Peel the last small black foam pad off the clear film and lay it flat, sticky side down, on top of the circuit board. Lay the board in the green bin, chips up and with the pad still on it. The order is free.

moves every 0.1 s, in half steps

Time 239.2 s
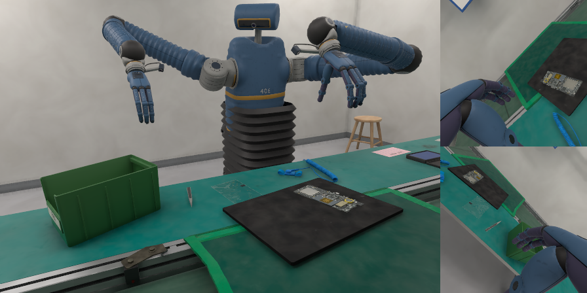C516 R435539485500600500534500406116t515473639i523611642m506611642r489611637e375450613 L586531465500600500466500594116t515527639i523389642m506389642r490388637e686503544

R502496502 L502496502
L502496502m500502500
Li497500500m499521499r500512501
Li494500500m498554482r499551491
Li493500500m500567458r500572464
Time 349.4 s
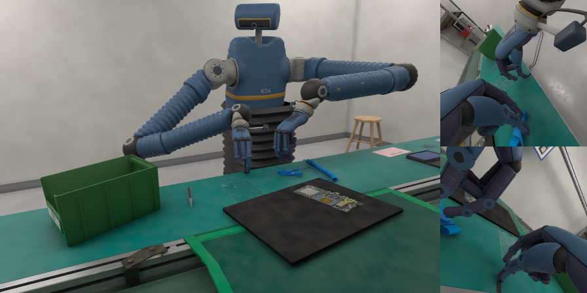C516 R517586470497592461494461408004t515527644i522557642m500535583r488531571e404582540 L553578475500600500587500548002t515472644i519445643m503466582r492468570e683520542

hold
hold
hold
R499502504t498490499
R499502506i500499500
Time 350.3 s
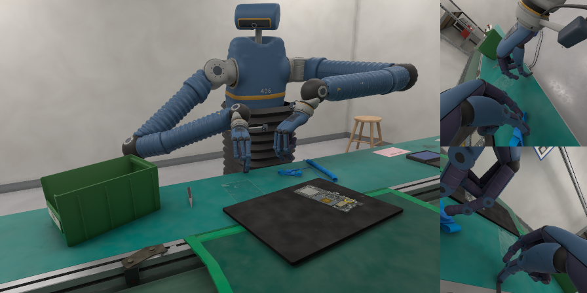C516 R516586471497592461494461408004t515526644i523557642m500535583r488531571e403582540 L553578475500600500587500548002t515472644i519445643m503466582r492468570e683520542

hold
R499502504
hold
R501502504
Re496496499
Rr499500500
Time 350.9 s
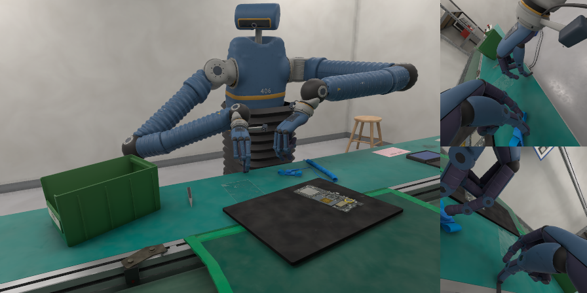C516 R516586471497592461494461408004t514526644i523557642m500535583r488531571e403581540 L553578475500600500587500548002t515472644i519445643m503466582r492468570e683520542

Rt499491499
Lt500501500i502499500
Lt499505500i501495499
Rr501500500 Lt500508500i501492499
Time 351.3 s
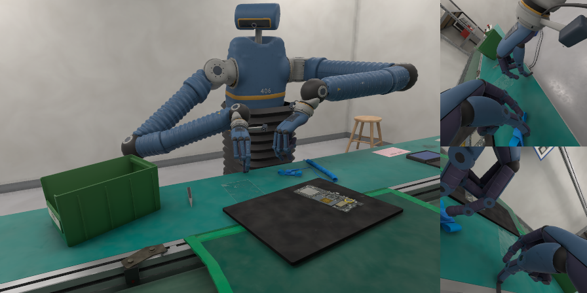C516 R516586472497592461494461408004t515526644i523557642m500535583r487531571e403581540 L553578475500600500587500548004t515474644i520443643m503465582r492468570e683520542

Lt500511500i500490500
Lt500512500i499490501
Lt499512499i498489500
Lt500511499i498489500
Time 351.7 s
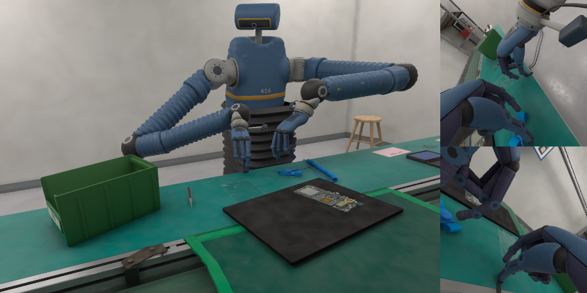C516 R516586472497592461494461408004t515526644i523557642m500535583r488531571e403581540 L553578475500600500587500548027t515489644i519428642m503465582r492468570e683520542

Lt500511499i497489500
Lt500511499i498489500
Lt500511498i498489500
Lt500495501i499505500
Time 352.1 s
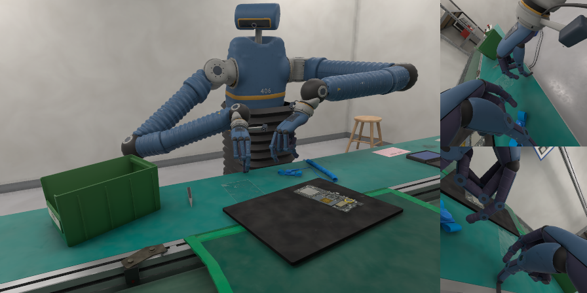C516 R516586472497592461494461408004t515526644i523557642m500535583r488531571e403581540 L553578475500600500587500548048t515502642i516414643m503465582r492468570e683520542

R502502500 Lt500489501i499512500
R502502498
R503502494t500492499 Lt500491501i500508500
R503500493 Lt500491501i500508500
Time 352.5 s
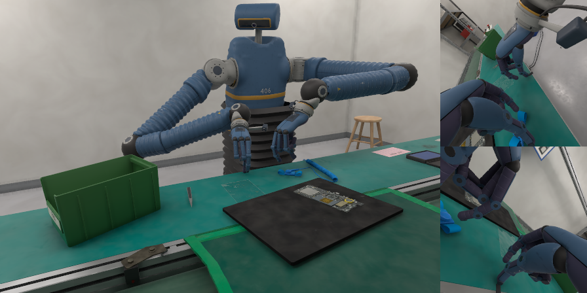C516 R516585471497592461494461408007t514524644i523557642m500535583r488531571e403581540 L553578476500600500587500548027t515488644i515428643m503466582r492468570e683520542

R503498493 Lt500490500i500510499
R506494491t501496499 Lt500489500i499512500
R506488489t501498499 Lt500494500
R505478485498496500500t501500500 Li500507498m500499500r500500499
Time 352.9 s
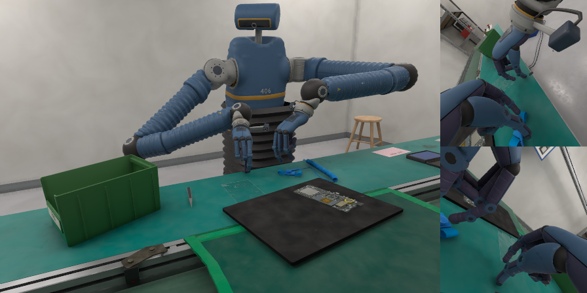C516 R517585469497592461494461408008t515523644i523557642m500535583r488531571e405582538 L553578475500600500587500548012t515478645i515434644m503467580r492468570e683520542

R504470478498486500500t500503500i499500500 Li500505499m500498502r500500501
R503468474498474498500t500503500 Lt500497500i500507499r500500501
R500474478498466498500 Lt500496500i499505500
R496478481496464497500t500502500 Li499507499
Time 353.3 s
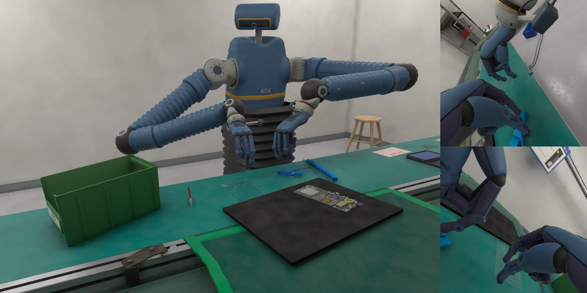C516 R518579463504592460509460409005t515526644i522557642m500535583r488531571e398573538 L553578475500600500587500548010t515476645i516435643m503467580r492468571e683520542

R491482482496462497500e432416525 Li499508499
R489486482496462497500e432406525 Lt500498500i500507498r500500499
R487488483497462495500i500499500e438404527 Lt500501500i500504499r500501500
R485490483499462496500 Lt500499500i500507499
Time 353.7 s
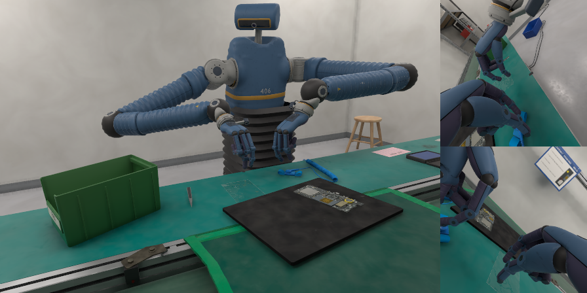C516 R516577459517591461533458415005t515526644i522557642m500535583r488531571e385555543 L553578475500600500587500548007t515474645i516437643m503467580r491468570e683520542

R483492482498460498500 Lt500498500i500505498m500498502r500500499
R481494482496460497500 Lt500497500i500507498m500498499r500499497
R481498484496462497500 Lt500497500i499506498m500499498r500500496
R481498484499462496500 Lm500499498r500500496
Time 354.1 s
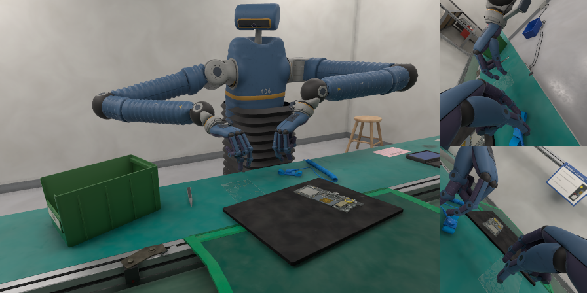C516 R513577455528590466555456429004t515526644i523557642m500535583r488531571e376535547 L553578475500600500587500548005t515472645i516439642m503466578r491468568e683520542

R481498484499464496500 Lm500499498r500499497
R481496484498468498500 Li500504499r500499498
R484496487498472498500 Lt499502500i499502501m500499506r500501505
R488496489498476498500 Lt499501499i499500500
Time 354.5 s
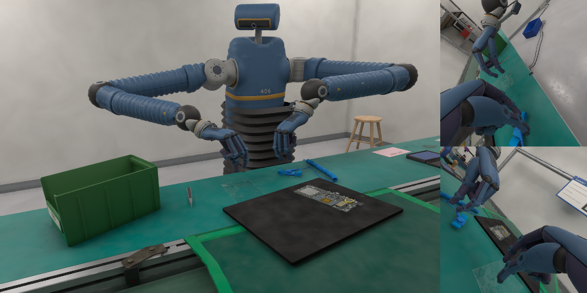C516 R510577452537589473569454445004t515526644i523557642m500535583r488531571e374523548 L553578475500600500587500548004t515472645i516440642m503466576r491468566e683520542

R489498492498478498500 Lt500497500i500503499m500499503r500500502
R489498492498478500500 Lt499500500i499504499m500498504r500500501
R489498492498476500500e507532495 Lt499500500i499502499
R490496490498474498500e509554498 Lt500498500i500504499m500499501r500500499
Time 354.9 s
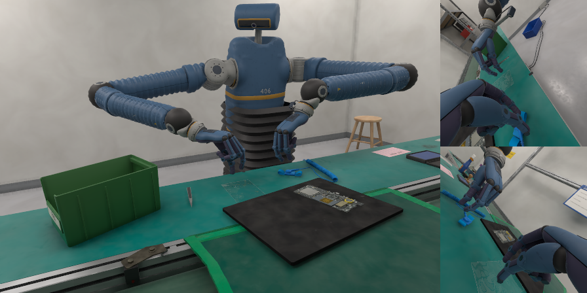C516 R507577450543588480578453459004t515526644i523557642m500535583r488531571e374524548 L553578475500600500587500548005t515472644i516437642m504467580r491469570e683520542

R488498489498470498500e513568494 Lt500497500m500499499r500499497
R485498485496466497500e520580490 Li500505499m500499498r500500496
R485496485496466497500 Lm500499498r500499497
R486496489498470498500 Lr500499497
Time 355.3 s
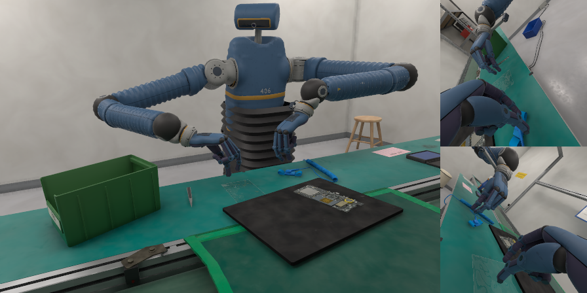C516 R504577447548587489584450480004t515526644i523557642m500535583r488531571e378537547 L553578475500600500587500548002t516470645i516440642m504466577r491468566e683520542

R491496492498476500500 Lm500499498
R495496495498482500500
R496496497500490500500 Li499503499m500499499r500500499
hold
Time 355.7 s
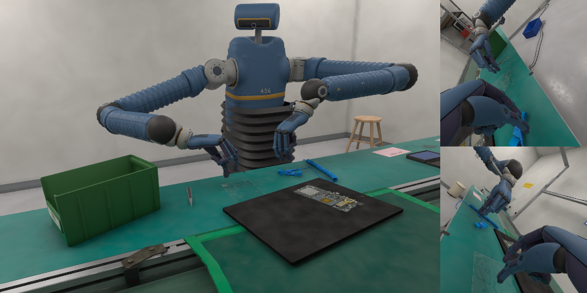C516 R502577445550586494586450490004t515526644i523557642m500535583r488531571e381545544 L553578475500600500587500548001t516470645i516441641m504466575r491467564e683520542

Lt499504500i499502501m500500507r500502506
Lt499502500i499500500
Lt500499500i500503499m500499503r500500503
L497496504498504498500t500497500m500498499r500499497
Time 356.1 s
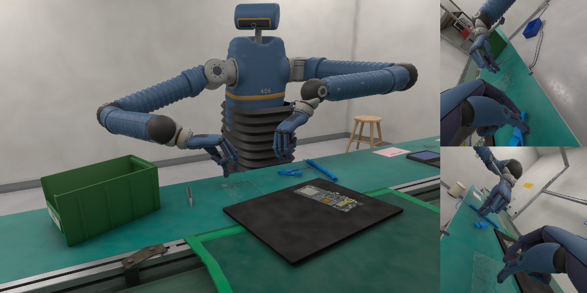C516 R502577446550586494586450490004t515526644i523557642m500535583r488531571e381545544 L553578475500600500587500548004t515471645i515439642m504467579r491469569e683520542

L491496504497512495500
L483496505496522491500m501499499r500499497
L475498505496530489500m501499499r500499498
L470496508494534487500m500499499r500499498
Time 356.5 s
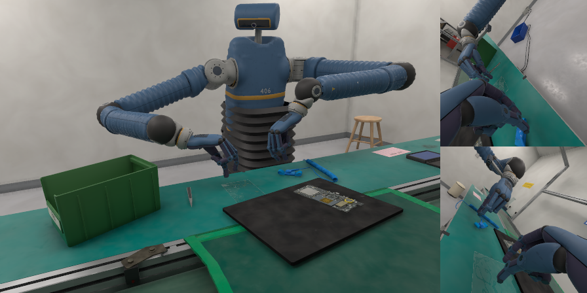C516 R502577446550586494586450489004t515526644i523557642m500535583r488531571e381545544 L549578476505600497594496535001t516469645i516441641m505466576r491467565e678518539

L472496509493534484500m500499498
L472496509492534486500e453484470
L472496509494536487500
L472496509494536487500
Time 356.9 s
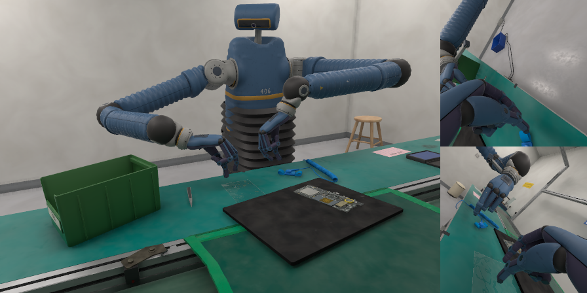C516 R502577446550587494586450489004t515526644i523557642m500535583r488531571e381545544 L543578477514598489599487510000t516469645i516442641m505465575r491467564e670515534

L472496509495534485500
L472496509493534484500
L472496509492536486500
L472496509494536487500
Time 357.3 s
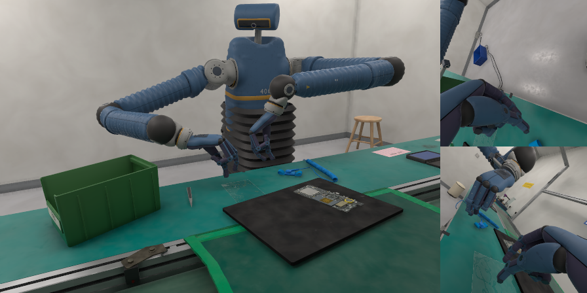C516 R502577445550586494586450489004t515526644i523557642m500535583r488531571e381545544 L537578478521596480596476485000t516469645i516442641m505465575r491467564e661513529

L474496509495534485500e447484477
L473496511493534484500e449482480
L473496511492534486500e450488482
L474498509494536487500e449490482
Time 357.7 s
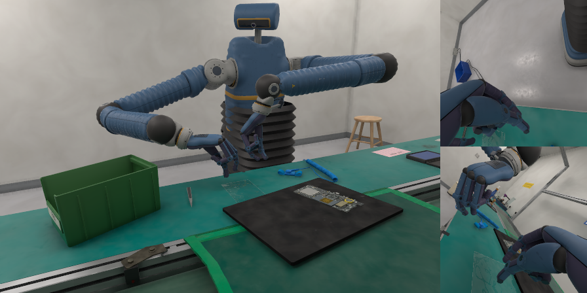C516 R502577445550586494586450489004t515526644i523557642m500535583r488531571e381545544 L532578479525592470586465462000t516469645i516442641m505465575r491467564e652509525

L474498509495536485500
L474498509495534485500m500500499
L474496509492534486500e452502486
L474496509492534486500e454532487
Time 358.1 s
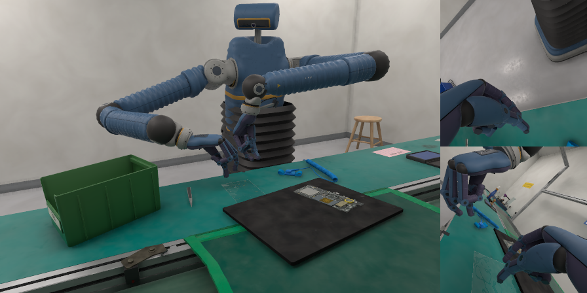C516 R502577445550586494586450489004t515526644i523557642m500535583r488531571e381545544 L525578480525587457566453442000t516469645i516442641m505465575r491467564e642507522

L474496509494536487500e455560489
L476502510495536485500e453552489
Ri499500500 L476500510493534484500m500499499
L476506510493534484500
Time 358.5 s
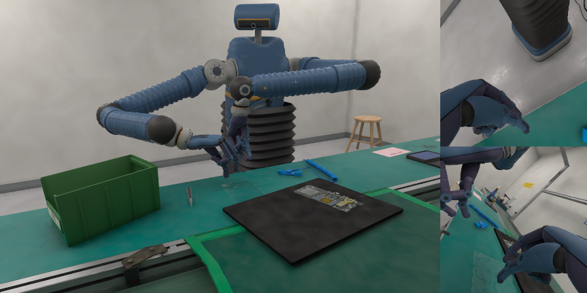C516 R502577445550587494586450489004t515526644i523557642m500535583r488531571e381545544 L520578481522583449546445430000t516469645i516442641m505465575r491467564e634514520

L478506508492534486500e456522494
L480512506494530489500e462538495
L487520506496524489500m501500499e466528495
L489524502497516493500e472534499
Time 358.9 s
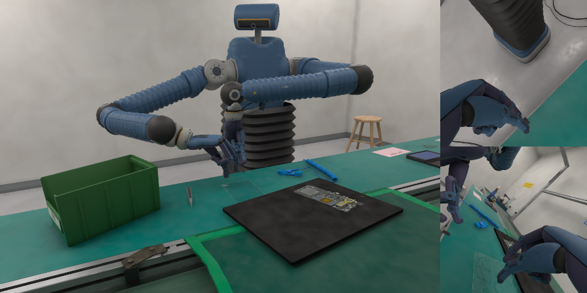C516 R502577446550587494586450489005t515526644i522557643m500535583r488531571e381545544 L515582481517579441524439425000t516469645i516442641m505465574r491467564e627518519

L490526500e479554502
L495522503t499505500i500499501m500501507r500502507e485554503
L499510504t499504500i500498501e489530502
L502496502498500500500t499499500i500502500m500500503r500501503e490508500
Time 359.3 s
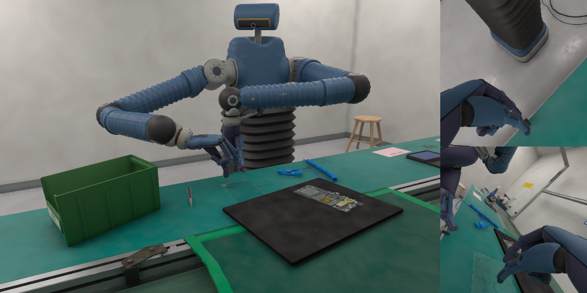C516 R502577445550586494586450489005t515526644i522557643m500535583r488531571e381545544 L514586481516579440522438424004t516472645i516440642m506467579r491469570e626527520

Rm499500500 Li500503499m500499498r500499497
Ri500499500 L502498502m500499497r500500496
Lt499499499m500499497r500499497
Lt498504499i499501501m499500503r500501504
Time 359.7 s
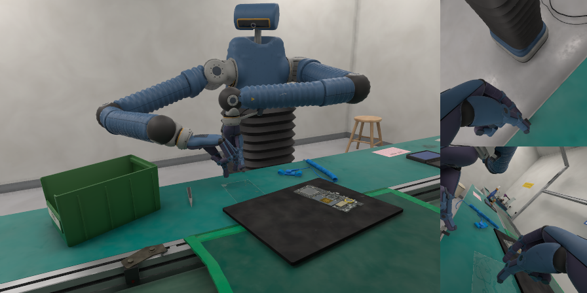C516 R502577446550586494586450489004t515526644i523557643m499535583r488531571e381545544 L514586481516578440521438425001t516470644i516443641m506465576r491468566e626527520

L502496500m499500503
Lt499503500m499500503
Lm499500504
hold
Li500502499
L502498502
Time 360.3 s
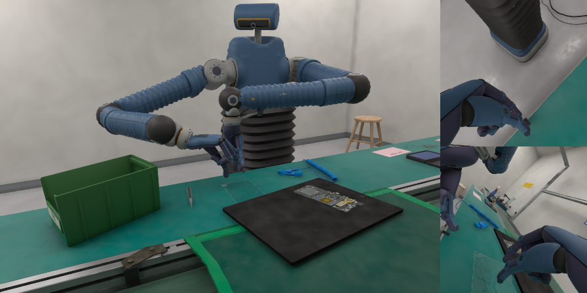C516 R502577446550586494586450489004t515526644i523557643m499535583r488531571e381545544 L514586481516578440521438425004t516473644i515442643m504467579r491469571e626527520

L502504500496500499500
L502510500493500497500
L500510498491500496500i500501500
L500506498492500498500m499499502
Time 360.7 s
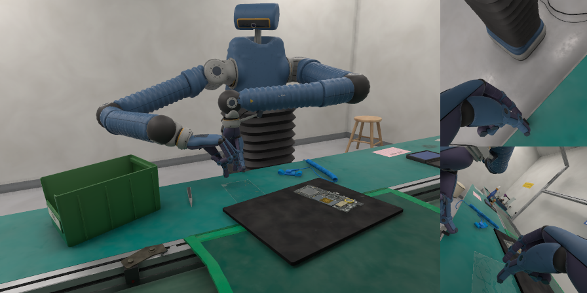C516 R502577446550586494586450489004t515526644i523557643m499535583r488531571e381545544 L514588480518576437520435427003t516473644i516442642m504467579r491469571e625527520

L503502496494500499500
L505502497i500502500
L503500496i500502500
L503498496i501502499
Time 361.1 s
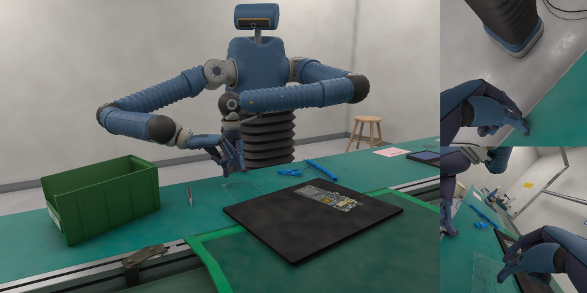C516 R502577446550586494586450489004t515526644i523557643m499535583r488531571e381545544 L515589479518574435520433429004t516473644i516442643m504467580r491469571e625527520

Li501502499
Lm499499501
Li500501500
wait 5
L500494502
L500492502
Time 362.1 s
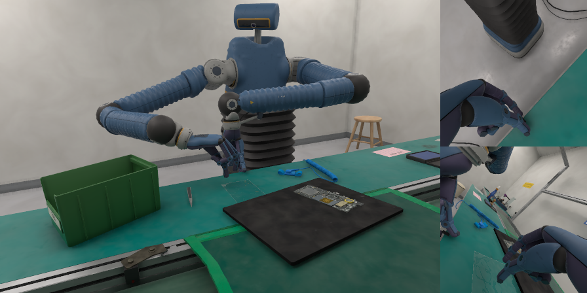C516 R502577446550586494586450489004t515526644i523557643m499535583r488531571e381545544 L515589478518574435520433429004t515473644i518442642m503466580r491469571e625527520

L502492502
L502490502
L502490502502500500500
L502490502504500503500i500501500
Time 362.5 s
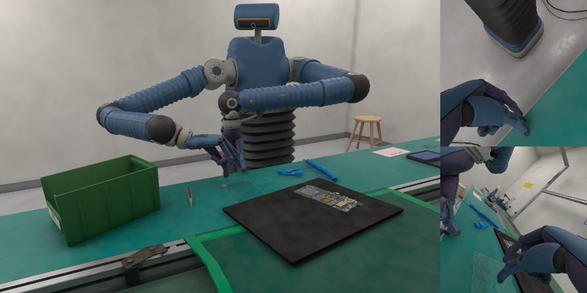C516 R502577446550586494586450489004t515526644i523557643m499535583r488531571e381545544 L515588478518574435520433429004t515473644i518442642m503466580r491469571e625526520

L502488500507500503500
Ri499499500 L502488498511500504500
L503490496514500503500
L503492496514500503500
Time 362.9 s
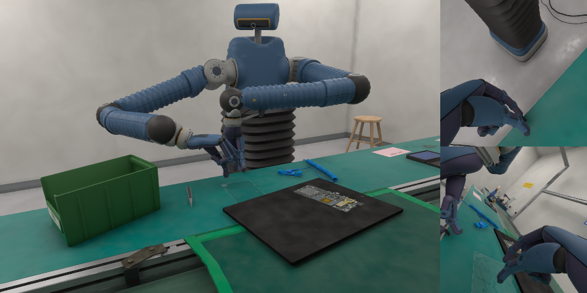C516 R502577446550586494586450489004t515526644i522557643m499534583r488531571e381545544 L515587478516579441522439423004t515473644i518442643m503466580r491469571e626527520

Ri499499499
hold
hold
hold
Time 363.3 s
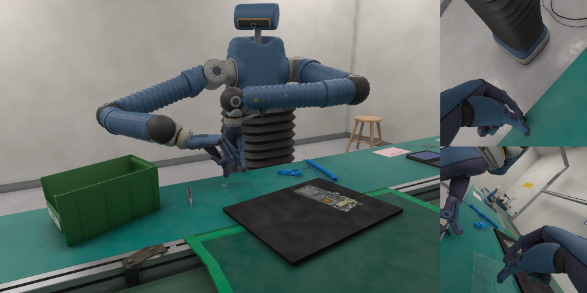C516 R502577446550586494586450489004t515526644i522556642m499534583r488531571e381545544 L515587478515582444522442421004t515473644i518442643m503466580r491469571e626528520

L502494498504500501500
Rr499500500 L503492496507500503500
L503492496507500503500
Ri500500501 L503494496508500502500
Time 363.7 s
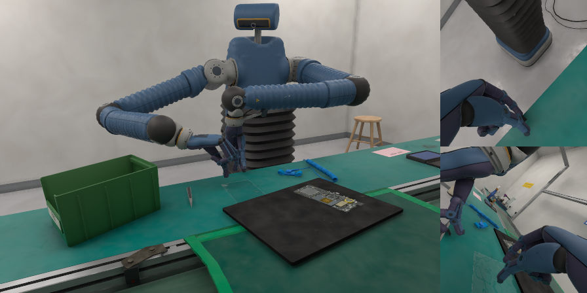C516 R502577445550586494586450489004t515526644i522556642m499534583r487531571e381545544 L515586477514585448523447419004t515473644i518442643m503466580r491469571e626529520

Ri501500500 L503494496510500502500
Rr501500500 L503494496509500504500
Ri500499500 L503494496506500503500
Ri499500500 L503496496504500501500i499502499
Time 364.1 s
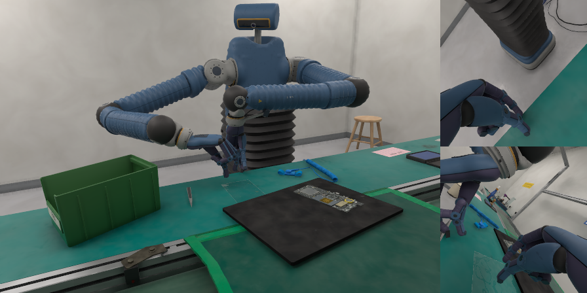C516 R502577446550586494586450489004t515526644i523557643m499535583r488531571e381545544 L515586476512588454524452416004t515473644i518441643m503466580r491469571e625530520

hold
Li498504499
Li498505499
hold
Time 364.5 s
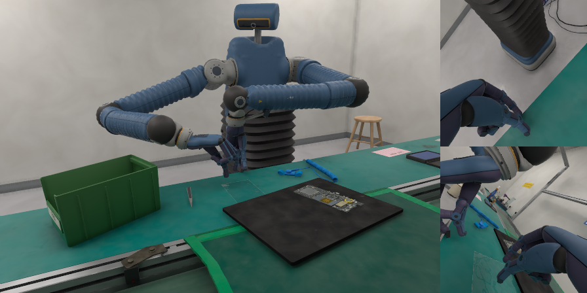C516 R502577446550586494586450489004t515526644i523557642m499535583r488531571e381545544 L515586476512588454524453415004t515473644i517441643m503466580r491469571e625530520

Li499506498
Li499507498
Lm499499501
Li499508498
L500496500
L500494500i499509497m499499501
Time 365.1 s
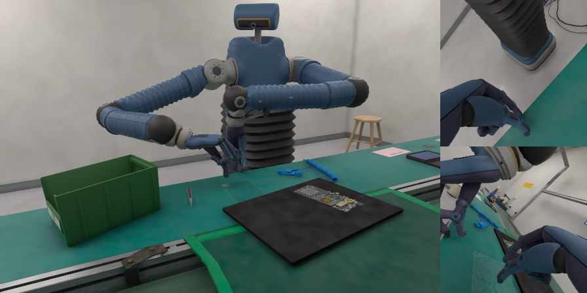C516 R502577446550586494586450489004t515526644i523557642m499535583r488531571e381545544 L515586476512588454524453415004t515473644i517441643m503466580r491469571e625530520

L500494498i500509497m498499501
Li500510497
L500496500i501501500
Li501499501
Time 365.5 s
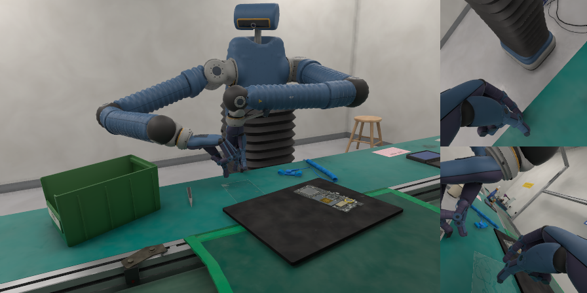C516 R502577445550586494586450489004t515526644i523557642m499535583r488531571e381545544 L515586475512588454524453415002t515473644i518446642m502467579r491469571e625530520

L500494502i501498500m498499502
Li501499500
Lm499499501
hold
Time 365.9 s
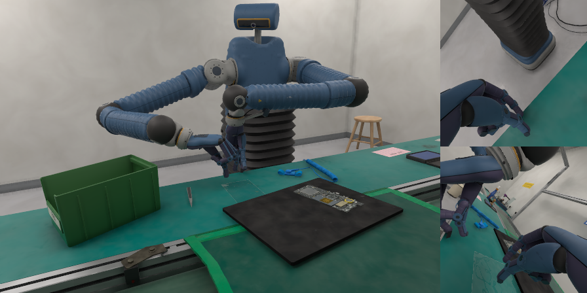C516 R502577446550586494586450489004t515526644i523557642m499535583r488531571e381545544 L515585475512588454524452415003t515473644i520443642m500466580r491469571e625530520

Lr500500499
Li500501500
hold
L500496500m500499501r499500500
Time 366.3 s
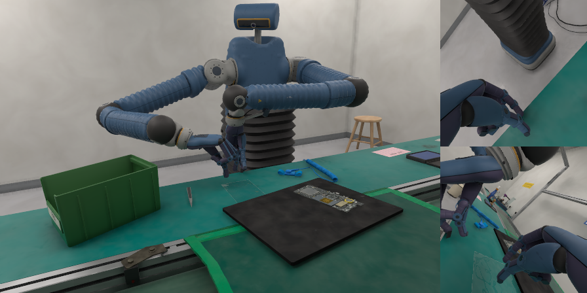C516 R502577446550586494586450489004t515526644i523557642m499535583r488531571e381545544 L515585475512588454524452415004t515473644i520443642m500466580r491468571e625530520

L500498498502504500500
L500498500502510500500
L500496502502518500500
L500496502502524500500e490494498
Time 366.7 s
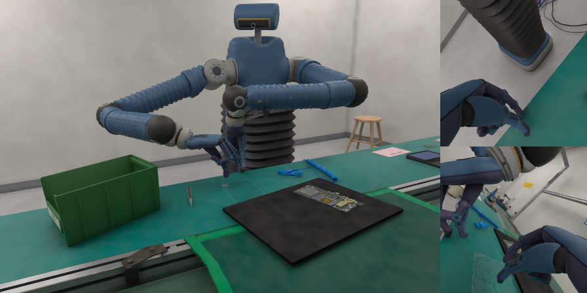C516 R502577445550586494586450489004t515526644i523557642m499535583r488531571e381545544 L514585475509589455517454413004t515473644i521443642m501466580r490468571e624530520

L502496500502526500500
L502496500504528501500
L500498502504528501500
L500498502504528499500
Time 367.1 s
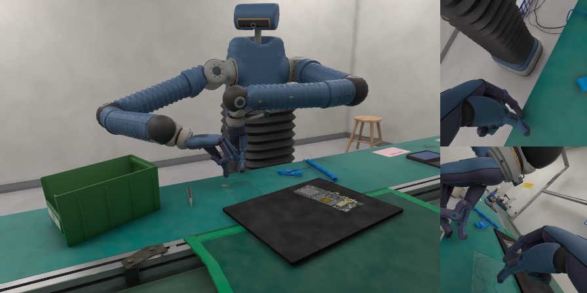C516 R502577446550586494586450489004t515526644i523557642m499535583r488531571e381545544 L514586475499590456499456410004t515473644i521443642m501466580r490468571e624529520

L500496502502526498500
L499496504500524500500
L499496504500516500500
L502496502
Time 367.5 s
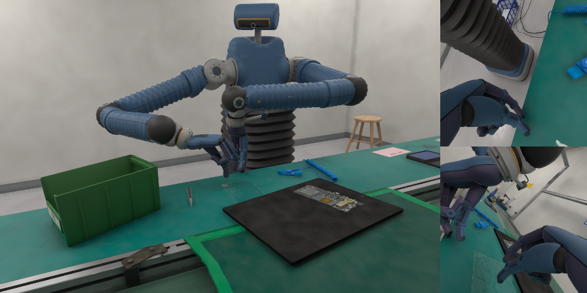C516 R502577446550586494586450489004t515526644i523557642m499535583r488531571e381545544 L513586475492590458484457411004t515473644i521443642m501466580r490468571e623528520

hold
Lm501500501
hold
hold
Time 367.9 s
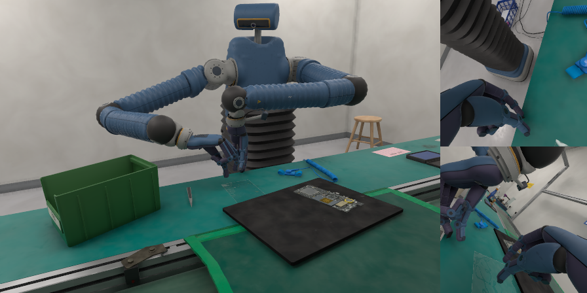C516 R502577446550586494586450489004t515526644i523557642m499535583r488531571e381545544 L513586475492590458484457411004t515473644i520443642m501466580r490468571e623528520

Lt499499500i499498500r501500499
L501496504i499502500m501499501
L501496506t500497500i500501499m501499500
L501496506t500499500i499499500
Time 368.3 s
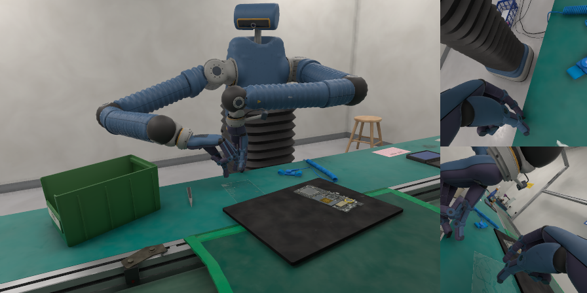C516 R502577446550586494586450489004t515526644i523557642m499535583r488531571e381545544 L513586475492590458484457411002t515471644i520443642m502466580r491468571e623528520

L503498507t500498500i499501500m500500501
Li499502500m500500501r501500500
hold
Li499503500
